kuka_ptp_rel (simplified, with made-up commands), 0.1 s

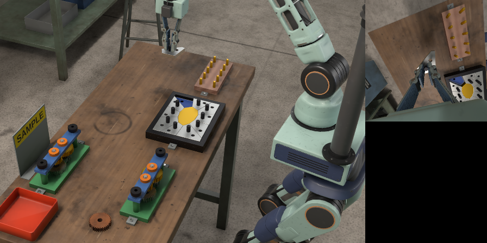R joints 7 35 -6 81 4 63 71, 590 -101 132, 2 0 -100, -99 -10 -2, 12. Torso joints 346. Base. Camera -248 1374 1126, 37 -70 -62, -87 -49 3

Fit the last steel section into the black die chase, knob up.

PTP_REL {A1 0.26, A2 -1.81, A3 1.90, A4 2.99, A5 -1.12, A6 -0.95, A7 -6.71}
GRIP(0.2)
